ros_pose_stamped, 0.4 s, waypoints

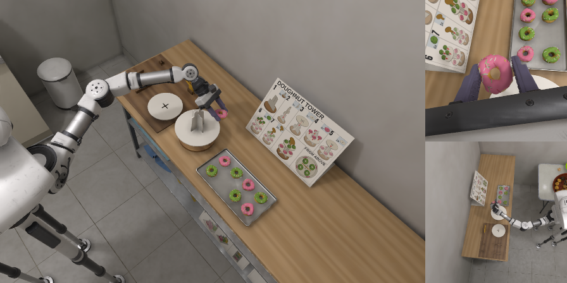R 890 -272 210, 8 -73 -67, -99 -10 0, 47. Base. Camera 200 -716 1247, 45 31 -84, 63 -77 6
pose: {position: {x: 0.8896, y: -0.2724, z: 0.2099}, orientation: {x: 0.679, y: -0.613, z: 0.300, w: 0.270}}
gripper: {position: 0.0469}
base: {forward: 0.0000, left: 0.0000, turn_left: 0.000}

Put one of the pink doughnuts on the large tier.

pose: {position: {x: 0.9312, y: -0.1859, z: 0.1987}, orientation: {x: 0.682, y: -0.610, z: 0.301, w: 0.269}}
gripper: {position: 0.0466}
base: {forward: 0.0001, left: 0.0000, turn_left: 0.000}
